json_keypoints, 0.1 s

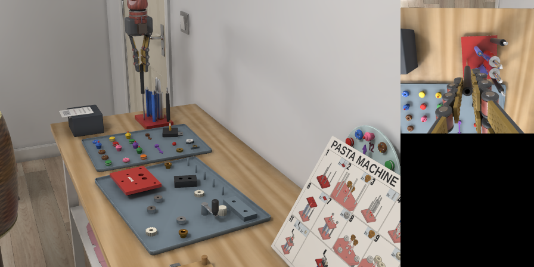R 754 172 226, 0 0 -100, 98 -19 0, 13. Base. Camera -209 -1566 745, 54 76 -37, 81 -58 -1
{"arm": {"points": [753.8, 172.3, 346.1, 738.0, 175.3, 226.1, 770.1, 169.3, 226.2]}, "base": [0.0, 0.0, 0.000]}

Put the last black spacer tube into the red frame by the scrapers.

{"arm": {"points": [753.6, 171.9, 319.0, 739.7, 174.6, 199.0, 768.1, 169.2, 199.1]}, "base": [0.1, 0.0, 0.000]}
